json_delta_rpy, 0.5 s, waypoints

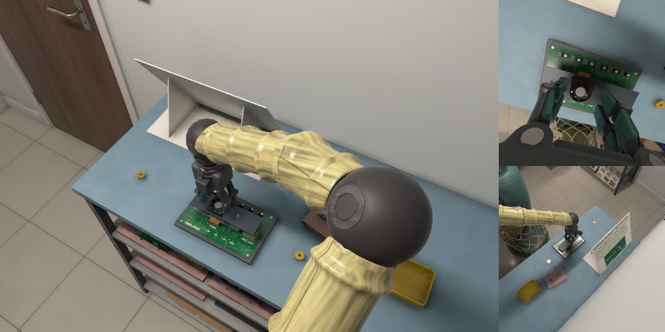R 674 -76 107, 0 -2 -100, -30 -95 2, 58. Base. Camera 129 -306 997, 59 15 -79, 22 -98 -3

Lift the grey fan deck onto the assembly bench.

{"arm": {"position": {"x": 1.1, "y": 1.7, "z": -25.4}, "rotation": {"roll": 0.4, "pitch": 0.1, "yaw": 0.0}}}
